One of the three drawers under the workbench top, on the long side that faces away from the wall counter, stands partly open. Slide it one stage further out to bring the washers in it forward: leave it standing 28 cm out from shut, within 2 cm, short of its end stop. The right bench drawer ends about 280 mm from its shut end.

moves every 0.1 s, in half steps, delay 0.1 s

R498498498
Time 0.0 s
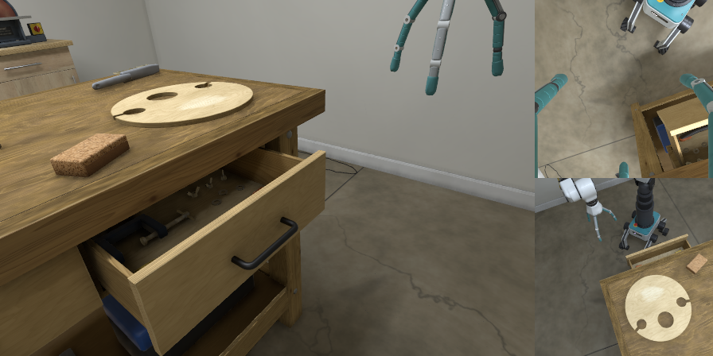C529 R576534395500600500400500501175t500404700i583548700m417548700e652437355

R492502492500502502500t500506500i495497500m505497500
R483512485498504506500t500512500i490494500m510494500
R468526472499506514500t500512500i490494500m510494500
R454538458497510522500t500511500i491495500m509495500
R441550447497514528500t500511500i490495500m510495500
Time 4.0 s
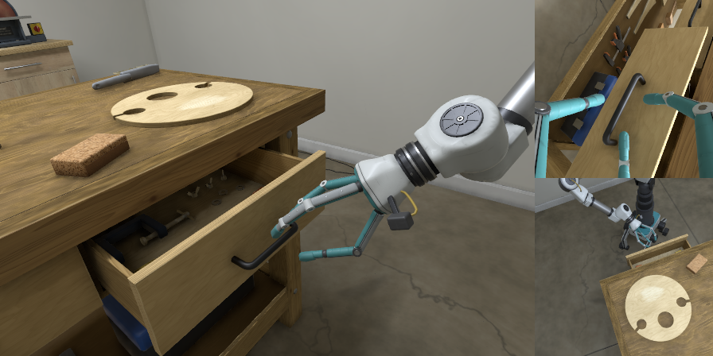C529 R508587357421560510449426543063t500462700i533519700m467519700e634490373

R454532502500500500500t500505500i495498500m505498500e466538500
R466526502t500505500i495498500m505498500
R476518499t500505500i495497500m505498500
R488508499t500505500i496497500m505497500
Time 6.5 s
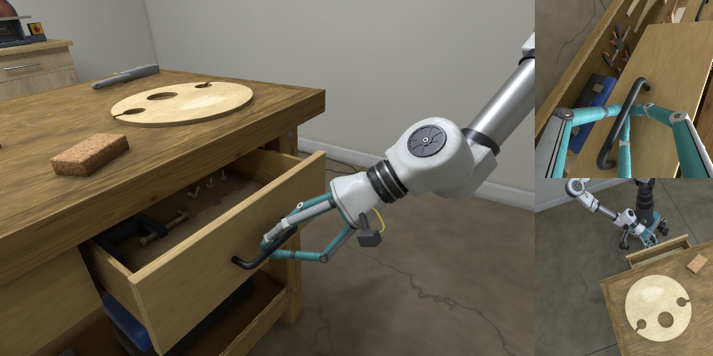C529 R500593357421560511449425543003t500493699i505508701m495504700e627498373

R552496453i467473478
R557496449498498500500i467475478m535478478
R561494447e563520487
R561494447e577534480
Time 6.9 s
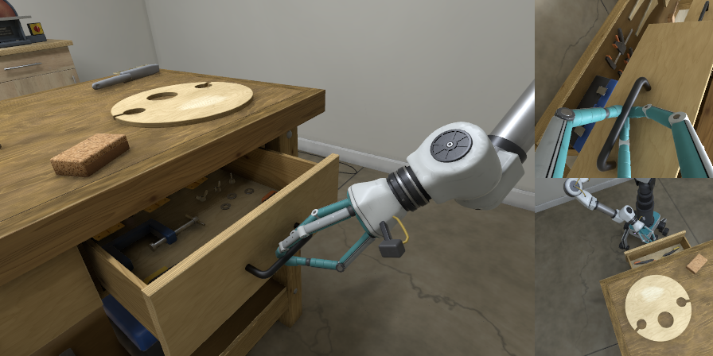C529 R507594352421560510449426543000t500495698i502507699m496503699e634500372

R563494445500500500500e585546472
R561494447m536479478e588550465
R556494451e582546462
R546494458e572540464
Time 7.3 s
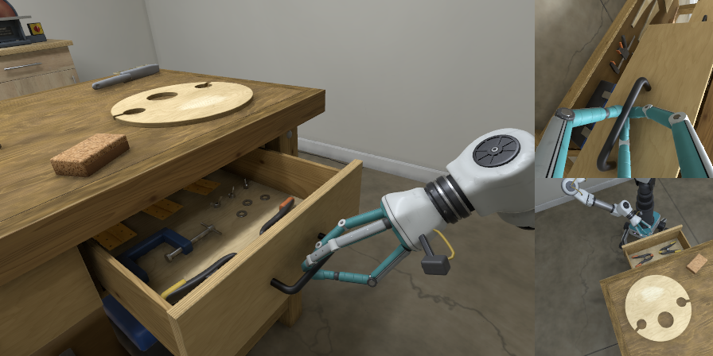C529 R517594343421560510449426543000t500495698i502507699m496503699e646507368

R534494468e554530469
R525496477e541522478
Re527512485
hold
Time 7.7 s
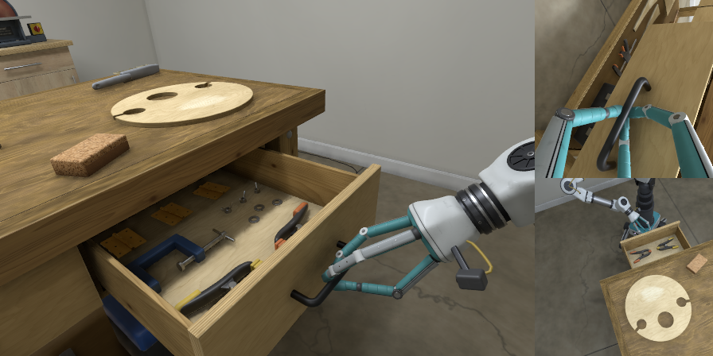C529 R523594338421560510449426543000t500495698i502507699m497502699e656513363

hold
R504494494
hold
Rt500520491i475481485m528484485
Rt500507497i491493496m510494496
Rt500499500i501500500m499500500
Rt500499500i501500500m499500500
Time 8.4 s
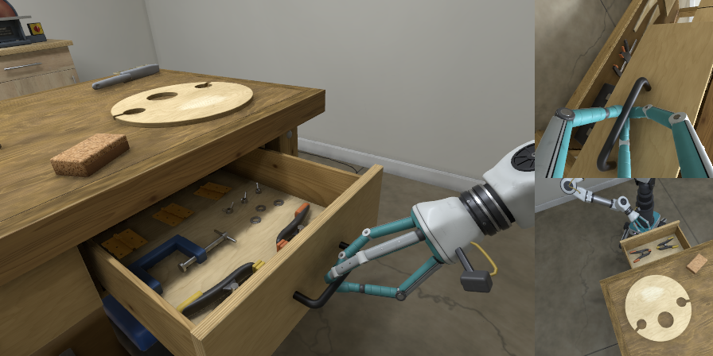C529 R523594338421560510449426543000t500494698i502508699m496503699e657513362

Rt500499499i501500499m499500499
Rt500499499i502500499m499500499
Rt500495500i507501499m495502499
Rt500487501i514502500m488505499
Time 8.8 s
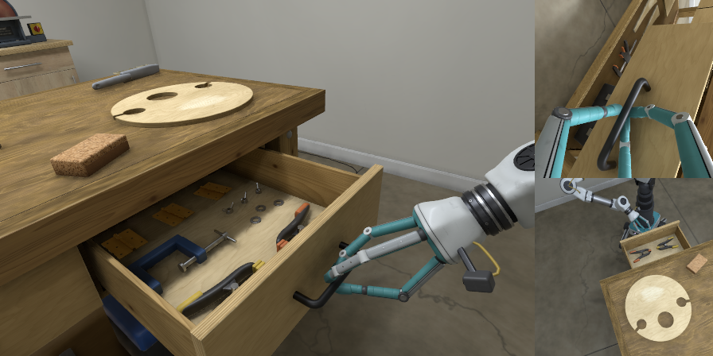C529 R524593337421560510449426543007t500491698i504510699m493506700e657513362

Rt500480501i521504500m482508499
Rt500481501i525506500m480510500
Rt500483500i523508499m484509500
Rt500485500i514508500m487508501
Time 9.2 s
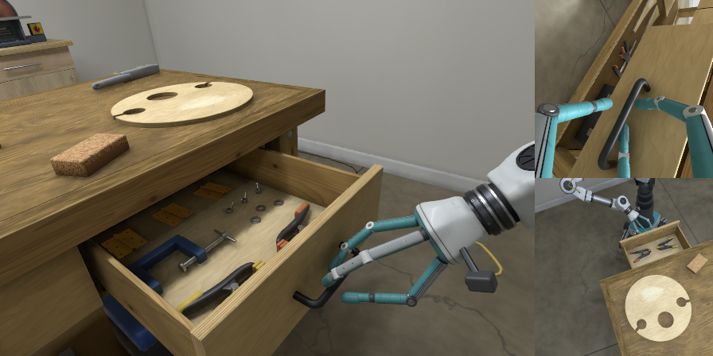C529 R524593337421560510449426544044t500471699i525514699m476514699e657513362

Rt500491500i505504500
hold
R500498498i498500500
R510490497e525502489
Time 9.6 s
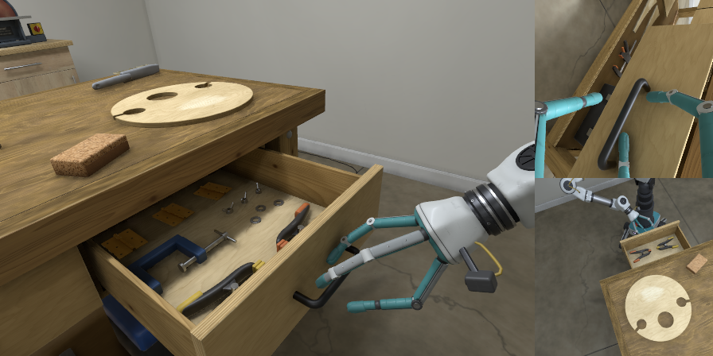C529 R524593337421560510449426543072t500458699i538521699m465520699e657513362

R524478497e547498480
R546462494
R564450491
R569444488
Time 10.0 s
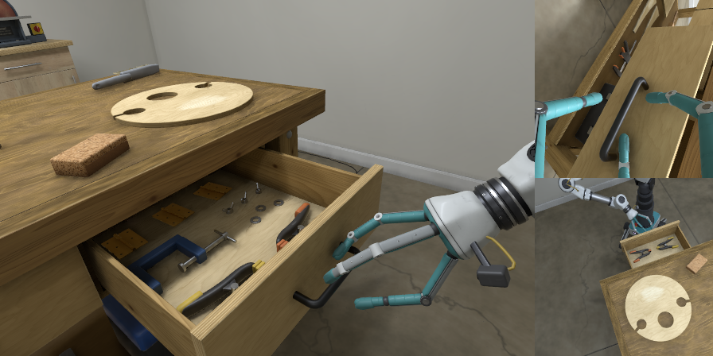C529 R528590337421560510449426543072t500458699i537521699m463521700e663513360

R566446489
R550458491
R532472494
R516486497
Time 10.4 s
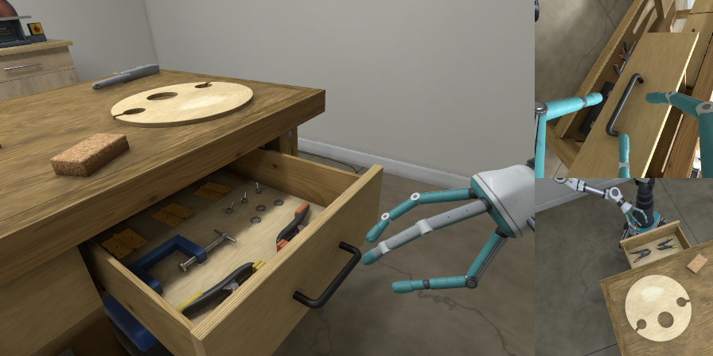C529 R540581335421560510449426543072t500458699i537521699m463521700e676504354

hold
hold
hold
hold
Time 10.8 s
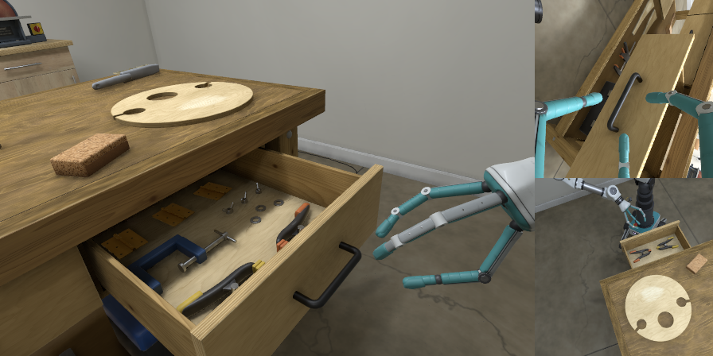C529 R542580335421560510449426543072t500458699i537521699m463521700e679502352

hold
hold
hold
hold
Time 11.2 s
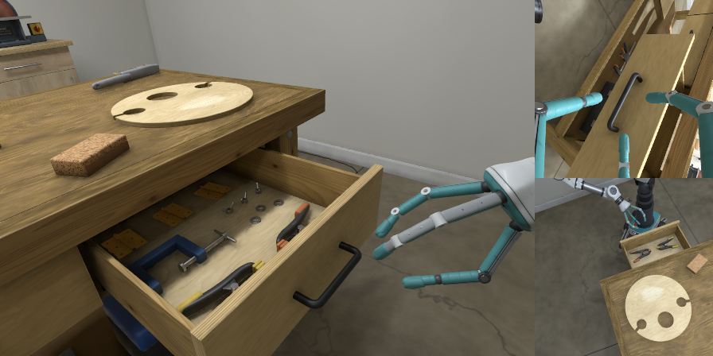C529 R542580335421560510449426543072t500458699i537521699m463521700e679502352

hold
hold
hold
hold
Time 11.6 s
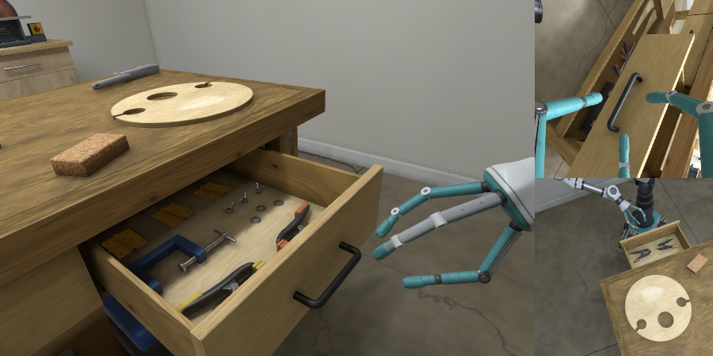C529 R542580335421560510449426543072t500458699i537521699m463521700e679502352

done
